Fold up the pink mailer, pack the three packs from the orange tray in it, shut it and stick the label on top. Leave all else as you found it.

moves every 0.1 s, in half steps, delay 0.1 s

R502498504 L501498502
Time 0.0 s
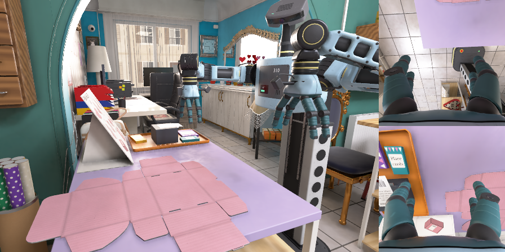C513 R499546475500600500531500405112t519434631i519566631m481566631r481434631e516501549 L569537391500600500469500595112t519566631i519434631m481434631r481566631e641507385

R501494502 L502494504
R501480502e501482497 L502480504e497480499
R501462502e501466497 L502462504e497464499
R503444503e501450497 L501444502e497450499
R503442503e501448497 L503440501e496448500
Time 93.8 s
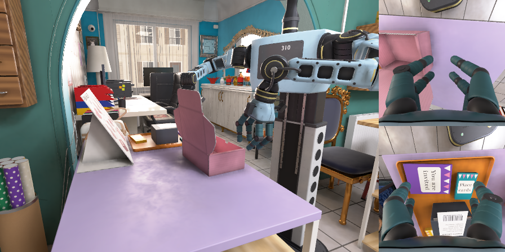C513 R495566542500600499531499405112t518433630i519567630m481567630r481434630e538490602 L544552410482596520539525412031t519523631i519477631m481477632r481523631e627503377

hold
hold
hold
hold
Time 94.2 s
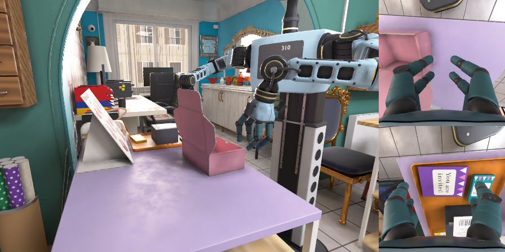C513 R495566544500600500531500405112t518431630i519569630m481568630r481432630e540490603 L543553410482596520539525412031t519523631i519477631m481477632r481523631e627503377

R502524499
R499548498
R499562498
R499556498
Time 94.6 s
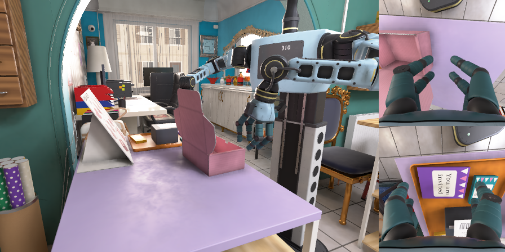C513 R495571544500600500531500405112t518431630i519569630m481568630r481432630e536489601 L544552410482596519539525412031t519523631i519477631m481477632r481523631e627503377

R502546499e472488490
R503534501e474486489
R505520496
R505508491
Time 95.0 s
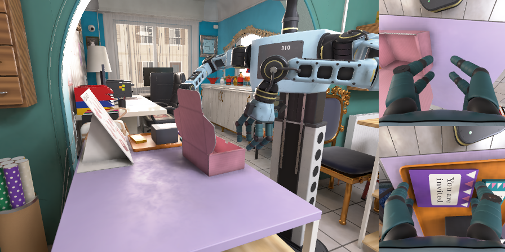C513 R495579544500600500531500405112t518431630i519569629m481569629r481431630e532487599 L544552410482596519539525412031t519523631i519477631m481477632r481523631e627503377

R504504490
R504502490
Rt500502500
Rr500502501
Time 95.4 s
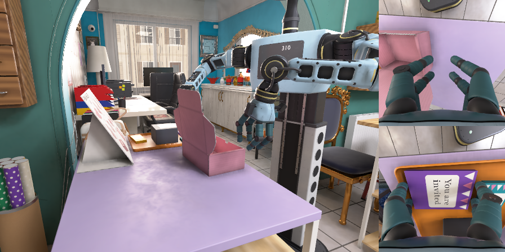C513 R495579542499600501531501405112t518430629i519569629m481569629r481429629e530487598 L544552410482596520539525412031t519523631i519477631m481477632r481523631e627503377

Rt500502500r500503501
Rr500504501
R502500499
hold
Ri500497501m500498501r500502501
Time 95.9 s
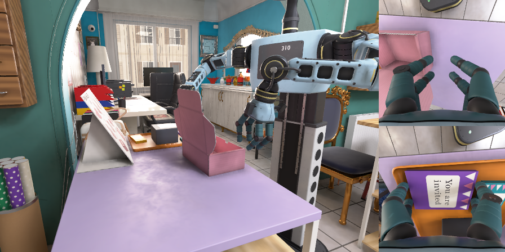C513 R495580542500600500531500405112t518431629i519569630m481568630r481431629e530487598 L544552410482596519539525412031t519523631i519477631m481477632r481523631e627503377

Ri500499500m500499500r500501500
R501498502t500499499i500501499m500501499r500499499
R501500502t500498499i500503499m500503499r500498499
R501504502t500498499i500503499m500503499r500498499
R503510501i500502499m500502499
R504514498
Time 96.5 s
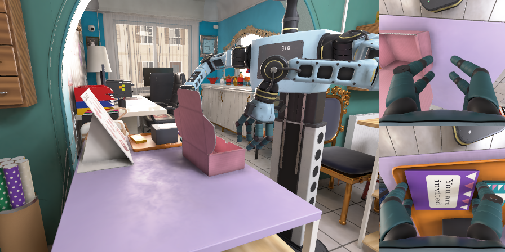C513 R495580542500600500531500405112t518429628i519571628m481571629r481430628e530487598 L544552410482596519539525412031t519523631i519477631m481477632r481523631e627503377

R504512498
hold
R503502501t500501500r500499500
hold
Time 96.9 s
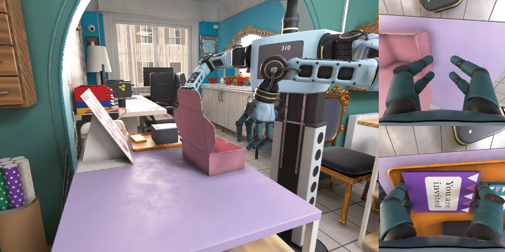C513 R495582542500600500531500405112t518428627i519571628m481571628r481429628e529487598 L544552410482596520539525412031t519523631i519477631m481477632r481523631e627503377

hold
Rt500497499i500495503m500495503r500498499
hold
Ri500499500m500499500r500499500
Rt500503501i500493502m500494502r500507503
Rt500508503i500486504m500487504r500514505
Rt500511504i500481506m500481506r500519506
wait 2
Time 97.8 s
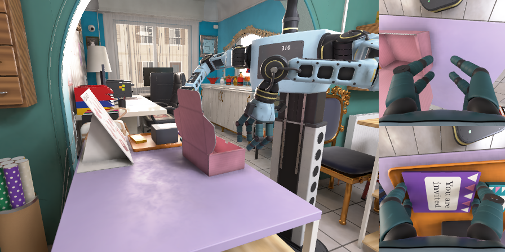C513 R495582542500600500531500405112t518430628i519569629m481569629r481430629e529487598 L544552410482596520539525412031t519523631i519477631m481477632r481523631e627503377

R501496502r500518506
R501486502
R501466502
R502444499
R502440499
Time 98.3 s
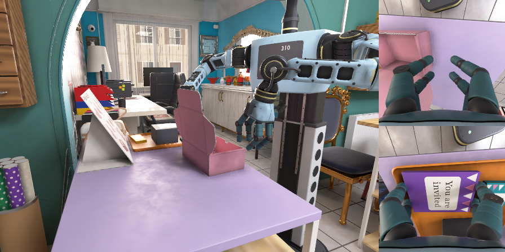C513 R495576542500600500531500405112t518430628i519568629m481568629r481430629e532487599 L543552410482596520539525412031t519523631i519477631m481477632r481523631e627503377

R502456499
hold
hold
hold
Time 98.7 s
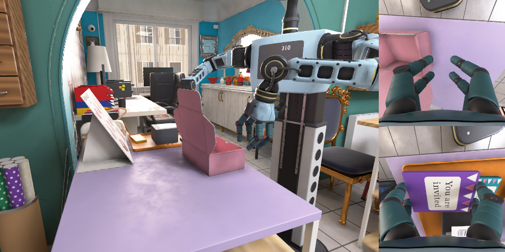C513 R495572542500600500531500405112t518430628i519568629m481568629r481430629e534486600 L544552410482596520539525412031t519523631i519477631m481477632r481523631e627503377

hold
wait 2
R504498498
hold
hold
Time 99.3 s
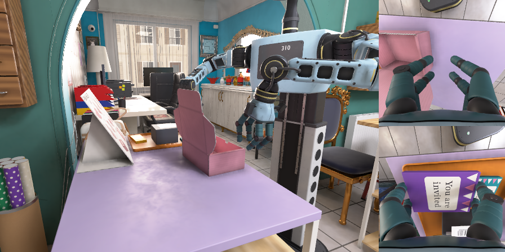C513 R495572542500600500531500405112t518430628i519568629m481568629r481430629e534486600 L544552410482596519539525412031t519523631i519477631m481477632r481523631e627503377

R502498499
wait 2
R515474457
R526450416
R535432381498498501500
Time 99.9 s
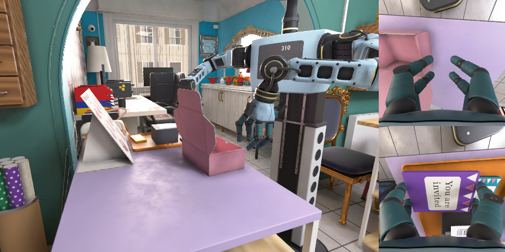C513 R497569536500600500531500405112t518430628i519568629m481568629r481430629e531486599 L544552410482596519539525412031t519523631i519477631m481477632r481523631e627503377

R536430372
R537432370498498501500
R534436369499498503500
R531442366497496503500e398478395
